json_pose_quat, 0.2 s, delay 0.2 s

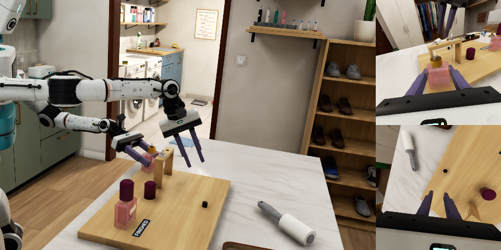R 702 -424 149, 41 -12 -91, -88 21 -42, 35. L 620 -223 70, 54 -79 -29, -83 -56 0, 66. Camera 245 -1423 603, 37 88 -29, 93 -36 9
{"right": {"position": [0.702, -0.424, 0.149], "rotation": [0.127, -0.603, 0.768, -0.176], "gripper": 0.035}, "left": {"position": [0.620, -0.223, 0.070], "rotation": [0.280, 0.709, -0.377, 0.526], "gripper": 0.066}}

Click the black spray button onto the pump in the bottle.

{"right": {"position": [0.708, -0.491, 0.136], "rotation": [0.033, -0.843, 0.474, -0.253]}, "left": {"position": [0.620, -0.224, 0.070], "rotation": [0.279, 0.709, -0.377, 0.526], "gripper": 0.052}}
